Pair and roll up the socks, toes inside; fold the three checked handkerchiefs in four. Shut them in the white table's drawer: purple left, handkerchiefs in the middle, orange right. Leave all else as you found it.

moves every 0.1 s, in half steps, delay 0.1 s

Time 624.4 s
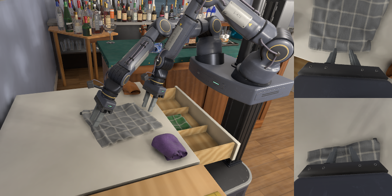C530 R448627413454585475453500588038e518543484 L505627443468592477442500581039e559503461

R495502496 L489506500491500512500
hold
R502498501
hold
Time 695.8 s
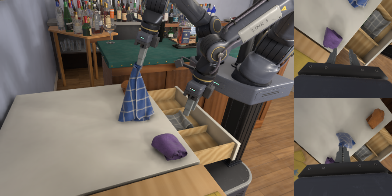C530 R494570434476597505537504593002e524496505 L541594390486598511560500580038e608483382

R460544515497512503500
R458544514497512503500
R458544514497514503500
R461544513497514503500e480534497
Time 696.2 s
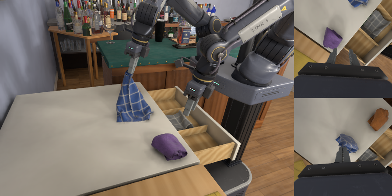C530 R484580436475597506546506589002e520501505 L541594390486598511560500580038e608483382

R460544515497514503500
R458544514497516503500
R461540513494522504500
R465538514492528505500
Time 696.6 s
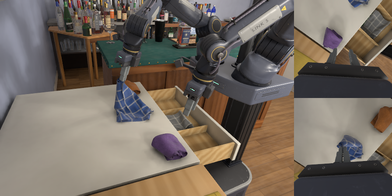C530 R475590439474596507556509582002e517508504 L541594390486598511560500580038e608483382

R467536513490532505500
R468536511490534505500
R468534511490536505500
R470534512490536505500
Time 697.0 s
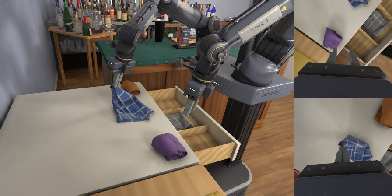C530 R469597441473596507572516568002e515511503 L541594390486598511560500580038e608483382

R468532511490534505500
R470532512490534505500e489534496
R470530510490534505500
R473530509490536505500
